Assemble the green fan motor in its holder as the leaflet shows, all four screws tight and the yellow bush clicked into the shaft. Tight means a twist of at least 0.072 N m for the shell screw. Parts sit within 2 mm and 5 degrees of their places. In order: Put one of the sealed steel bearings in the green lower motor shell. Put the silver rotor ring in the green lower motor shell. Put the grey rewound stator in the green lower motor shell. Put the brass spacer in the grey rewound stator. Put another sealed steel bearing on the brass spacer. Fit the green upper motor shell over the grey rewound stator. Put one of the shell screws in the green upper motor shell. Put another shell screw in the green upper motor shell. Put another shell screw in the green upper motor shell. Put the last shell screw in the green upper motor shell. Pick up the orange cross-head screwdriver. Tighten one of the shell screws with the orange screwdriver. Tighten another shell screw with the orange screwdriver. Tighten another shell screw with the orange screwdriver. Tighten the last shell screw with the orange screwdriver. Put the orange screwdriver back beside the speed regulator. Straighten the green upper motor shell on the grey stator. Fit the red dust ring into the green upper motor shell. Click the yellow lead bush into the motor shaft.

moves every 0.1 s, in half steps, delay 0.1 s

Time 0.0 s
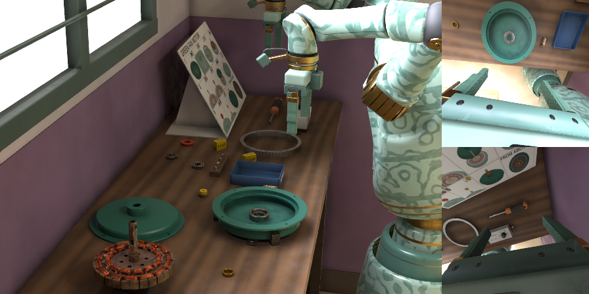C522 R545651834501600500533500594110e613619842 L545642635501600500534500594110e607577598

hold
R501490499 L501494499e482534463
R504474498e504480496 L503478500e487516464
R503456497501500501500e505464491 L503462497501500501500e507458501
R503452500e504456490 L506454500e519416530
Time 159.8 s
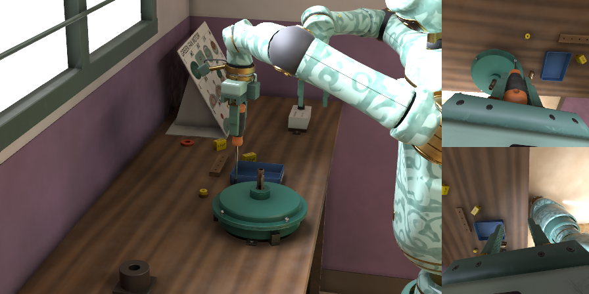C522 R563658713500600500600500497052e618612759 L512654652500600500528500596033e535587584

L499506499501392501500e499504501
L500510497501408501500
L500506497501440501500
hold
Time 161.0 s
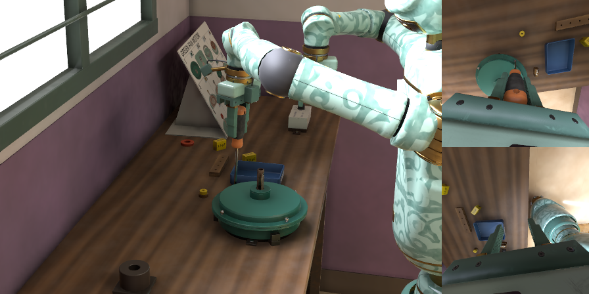C522 R563658713500600500600500497052e618613759 L512655652499600500568501573033e530597583

L504504498497624497500
L504506498497624497500
L503504497496624496500
L504504496496624496500
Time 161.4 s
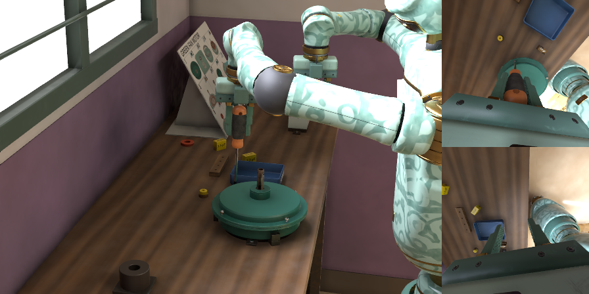C522 R563658713500600500600500497052e618613759 L513655652499600500600501492033e528606582

L504504496496626496500
L504504496497628497500
L501504496496626496500
L501504496496624496500
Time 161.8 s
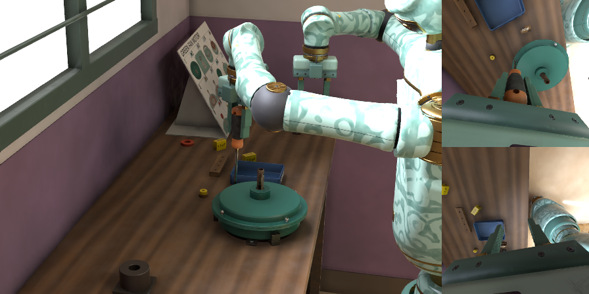C522 R563658713500600500600500497052e618613759 L513655652499600501556501417033e527614582

L500504497496626496500
L500504497497624497500
L500504497497624497500e503518505
L500504497497626497500e501506501
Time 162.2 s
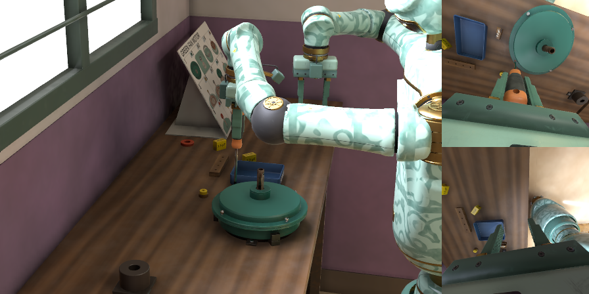C522 R563658713500600500600500497052e618613759 L512655651500600500470500405033e528622584

L499504499496626499500e500502500
L499504499496616499500e500504503
L499504499497574497500
L499504499499528499500
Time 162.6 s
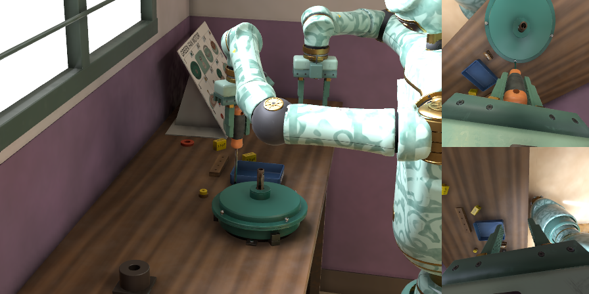C522 R563658713500600500600500497052e618612759 L512655651500600500409500459033e528622585

L500504500500506500500
hold
hold
L501498499501452501500
L503490497501402501500
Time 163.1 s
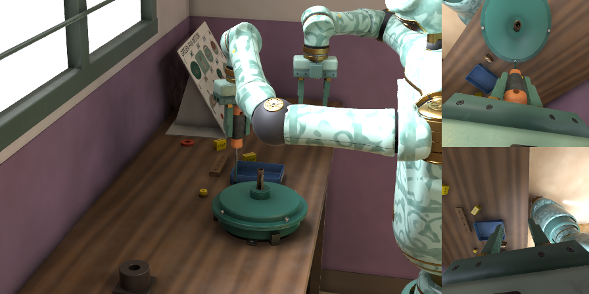C522 R563658713500600500600500497052e618612759 L512655651500600500407500463033e528623585

L503490497503378500500
L503492497501378501500
L501496499503378503500
L500498500503376503500
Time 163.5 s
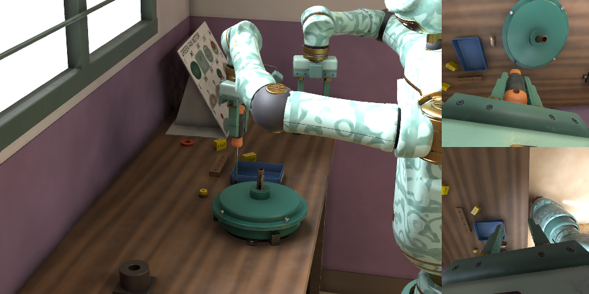C522 R563658713500600500600500497052e618612759 L513654651500600500460500408033e527613582

L503498500503378500500
L503496500503380500500
L500496500501380501500
L500498500503376503500
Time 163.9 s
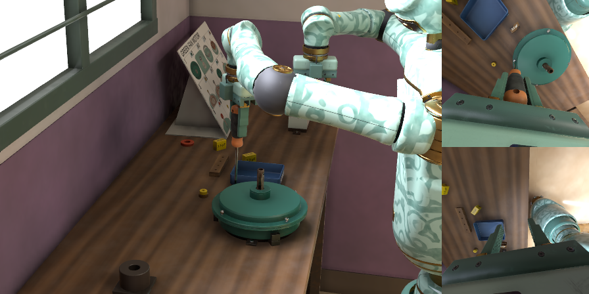C522 R563658713500600500600500497052e618612759 L513654651500600500547500412033e528604581

L501498501503376503500
L501498501504378501500
L501496501503378500500
L500496500503378500500
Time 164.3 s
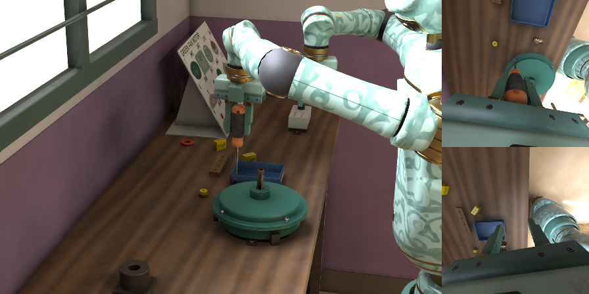C522 R563658713500600500600500497052e618612759 L513654652500600500599500483033e531596582

L499498499501376501500e522456511
L500498500501378501500e521462513
L499496501503378503500e509484508
L499496499503378503500e500498500
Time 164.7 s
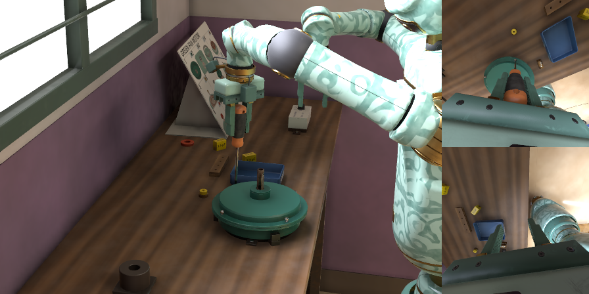C522 R563658713500600500600500497052e618613759 L513654652500600500575500566033e535587584

L499502499504376501500e497504497
L499502499504380501500e500498500
L501508499501392501500e499504501
L500508497501410501500e499502501
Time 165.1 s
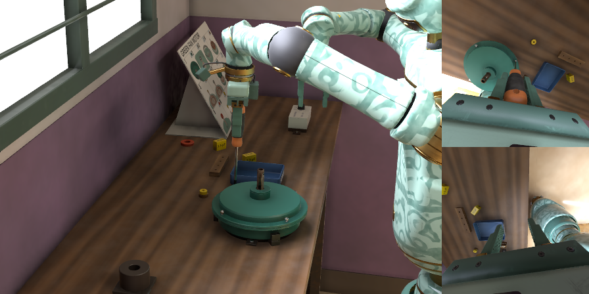C522 R563658713501600500600499497052e618612759 L512654652500600501495499600033e535587584

L500508497501440501500e496508499
L500506497500476500500e496508499
L500504500499526499500
L501504501497570500500
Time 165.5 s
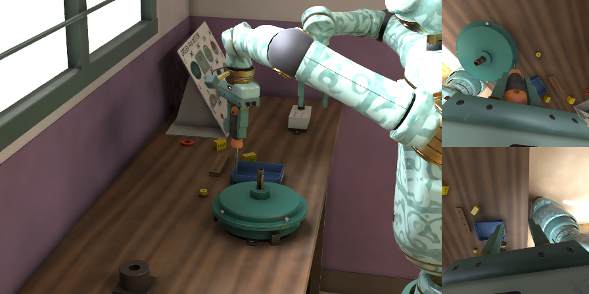C522 R563658713500600500600500497052e618613759 L512655652500600500452500588033e534588584

L503504500497602500500
L503504500499616499500
L501504499498622496500
L503504500497624497500
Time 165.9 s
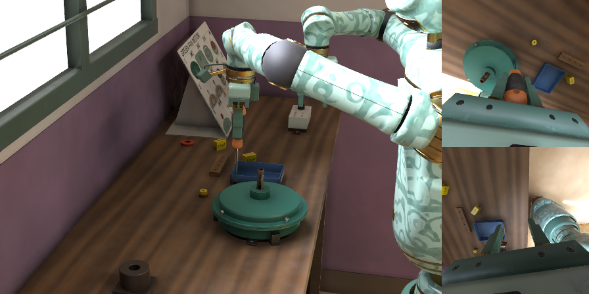C522 R563658713500600500600500497052e618612759 L512655652499600500514500599032e531594583

L504504498497624497500
L504504498497626497500
L504504498497626497500
L504504498496626496500
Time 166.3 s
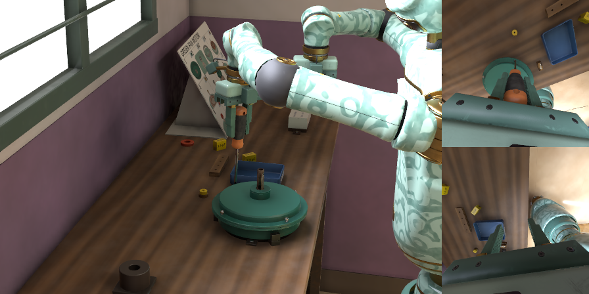C522 R563658713500600500600500497052e618612759 L512655652499600500586501551032e529603582

L503504497496626496500
L503504497496626496500
L503504497497626497500
L503504497497624497500
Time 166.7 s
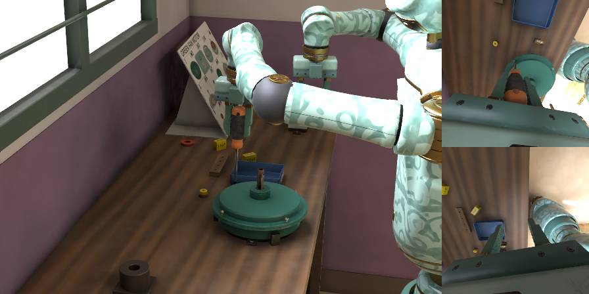C522 R563658713500600500600500497052e618612759 L512655652499600500593501464032e528611582

L503504497496626496500
L503504497496626496500
L501504496496626496500
L500504497497616497500
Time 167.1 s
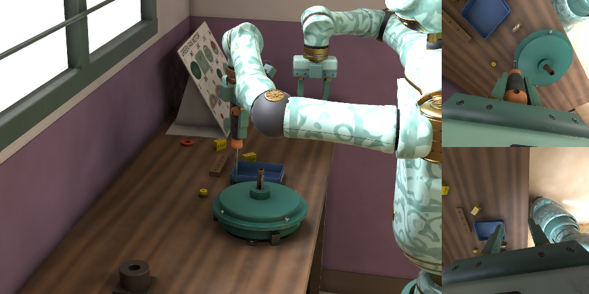C522 R563658713500600500600500497052e618612759 L512655652499600500530500405032e528619584

L500504497499574499500e500518503
L501504499499530499500
hold
hold
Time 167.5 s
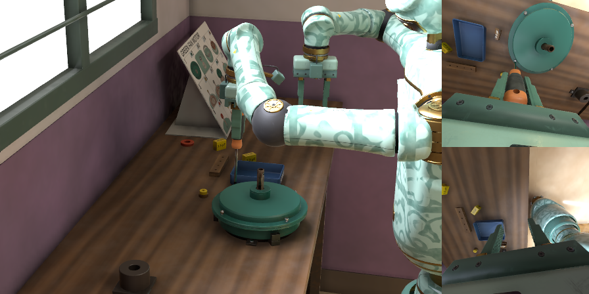C522 R563658713500600500600500497052e618612759 L512655651500600500476500403032e528623584

L500504497499530499500e500498497
L500504497499560499500e498496496
L499504499497590497500e500500500
L500504500496604499500e502506504
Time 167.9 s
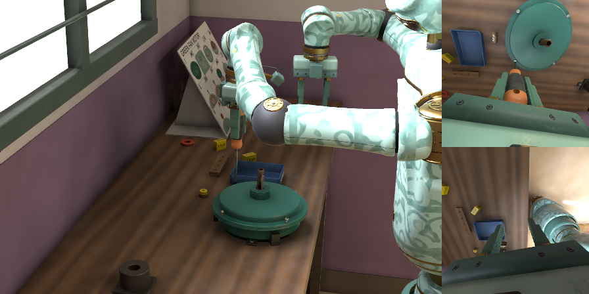C522 R563658713500600500600500497052e618612759 L512655651500600501456500410032e528622584

L500504500499574499500
L501504499500532500500
hold
hold
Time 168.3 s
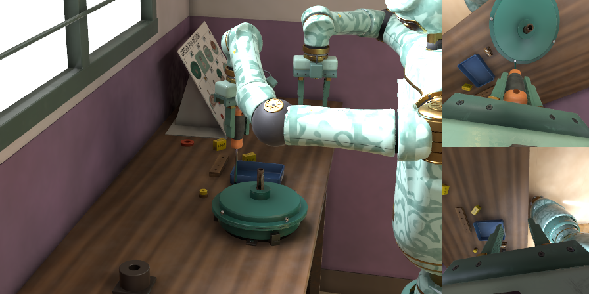C522 R563658713500600500600500497052e618612759 L512655651499600500419500441032e528623585

L500504500499508499500
L499504499499520499500e499498499
L499504499499560499500e498496496
L500504500499592499500e500502497
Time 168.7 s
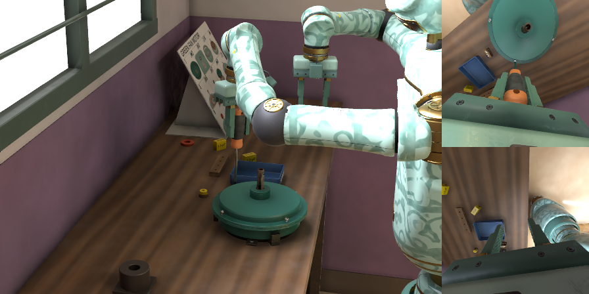C522 R563658713500600500600500497052e618612759 L512655651500600500416500446032e528623585

L500504500499572499500
hold
L500504500500510500500
hold
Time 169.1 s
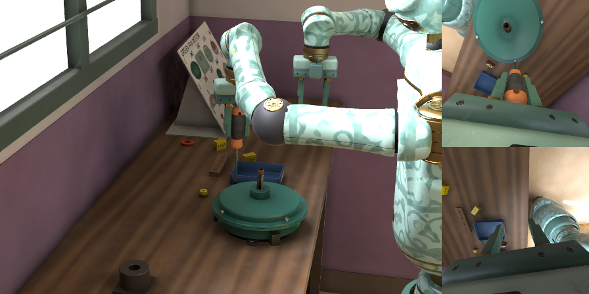C522 R563658713500600500600500497052e618612759 L512655651500600500401500486032e528622585

hold
L500488500
L501474499500496500500
L501464496501456501500
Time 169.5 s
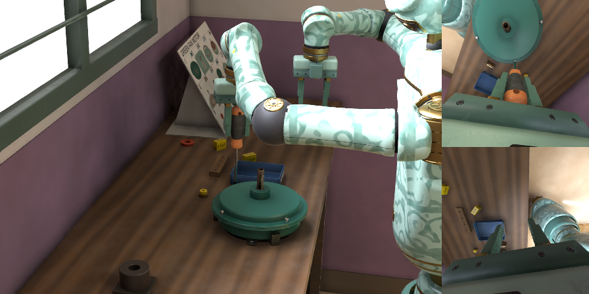C522 R563658713500600500600500497052e618613759 L512655651500600500401500487032e528622585

L501466490503412503500
L498482482503388500500
L494488476503386500500
L494488473501384501500
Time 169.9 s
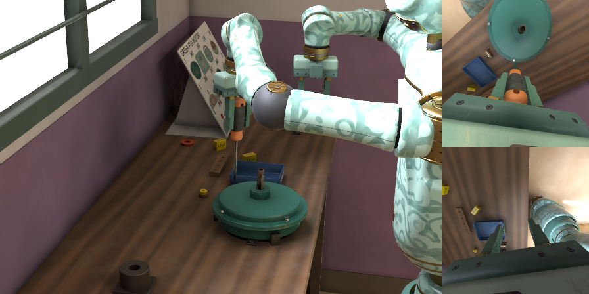C522 R563658713500600500600500497052e618612759 L512650650500600500421500439032e527612582

L494488473501386501500
L494492468503384500500
L489496461503384500500
L490498457501386501500
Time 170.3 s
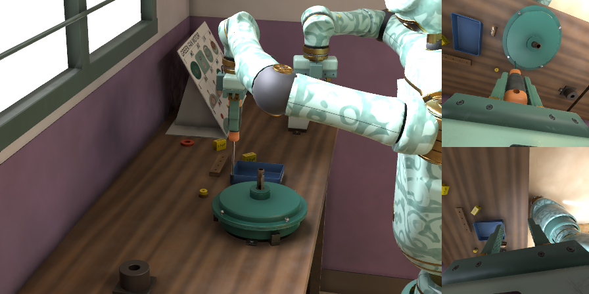C522 R563658713500600500600500497052e618612759 L510648644500600500494500400032e527602574

L489498455501384501500
L489496455501384501500
L489496455501384501500
L489498455501386501500
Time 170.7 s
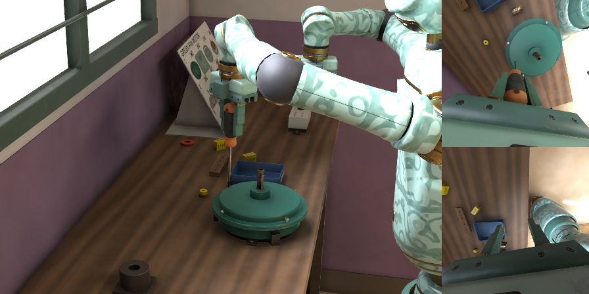C522 R563658713500600500600500497052e618612759 L508648635500600500571500429032e529594566

L487498454501384501500
L489498455503384500500e521454473
L489498458503386500500e521456479
L492498464501384501500e520462483
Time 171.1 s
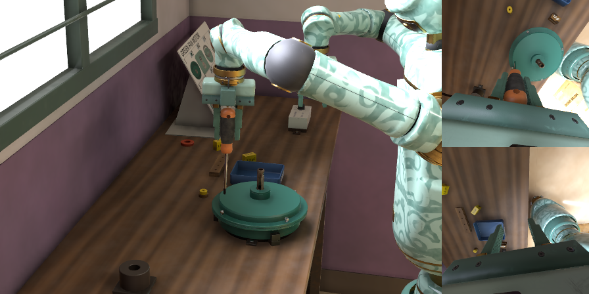C522 R563658713500600500600500497052e618613759 L506648626500600500600500506032e533585559

L496500472501386501500e510482485
L494502476501384501500e505494486
L493502478501386501500e501502484
L496500483501386501500e499504486
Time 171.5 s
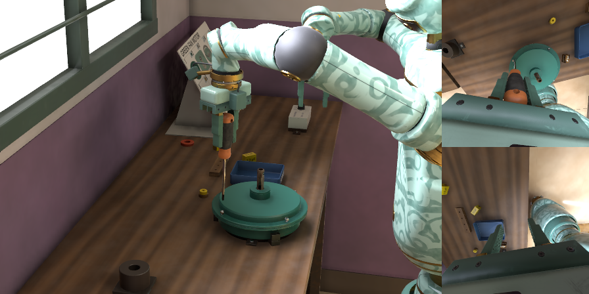C522 R563658713500600500600500497052e618613759 L504648619500600500561500579032e535581555

L499500489501392501500e500502492
L501500496501432501500e503496497
L501498499500474500500
L503498500500496500500
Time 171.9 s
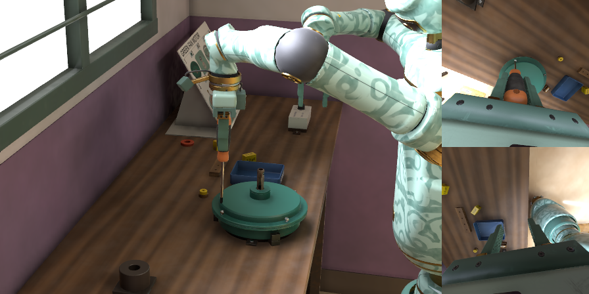C522 R563658713500600500600500497052e618612759 L503649617500600500495500600032e536581553

hold
hold
hold
hold
L501512501501460501500e496508499
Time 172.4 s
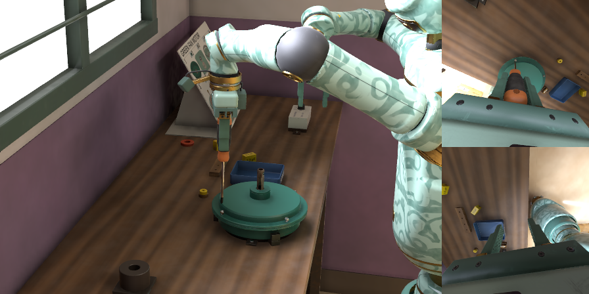C522 R563658713500600500600500497052e618612759 L504649617500600500494500600032e536580553

L503522503501422501500e496506504
L503522500501406501500e497504503
L501514499501412501500e502496504
L501510499501442501500e502496504
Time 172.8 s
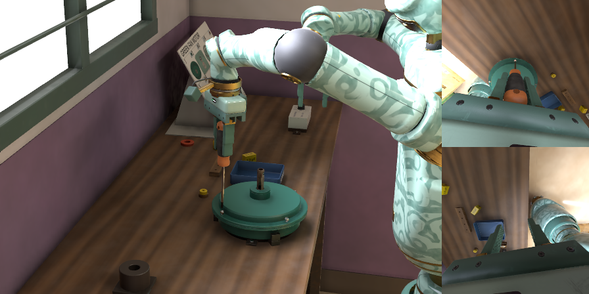C522 R563658713500600500600500497052e618612759 L504652617500600500451500587032e535581554

L501508501
L501508499
L501506499500508500500
L500506500500542500500
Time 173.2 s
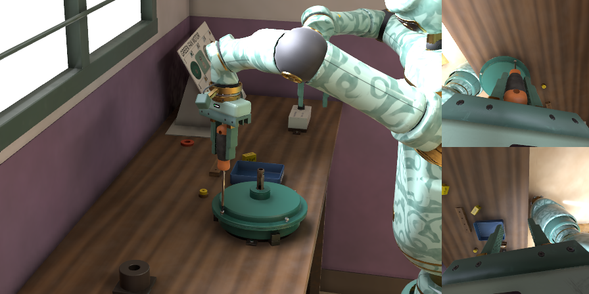C522 R563658713500600500600500497052e618612759 L504654617500600500430500572032e535581554

L501506501499582499500
L501506501499608499500
L503506500499620499500
L503506500499622499500
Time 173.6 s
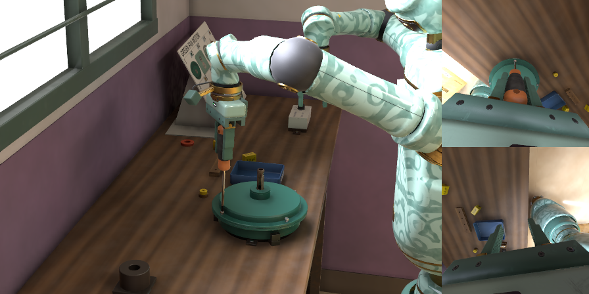C522 R563658713500600500600500497052e618612759 L504654617500600500473500596032e533586552

L503508500498624496500
L503508500498624496500
L503506500497626497500
L503506500498624496500
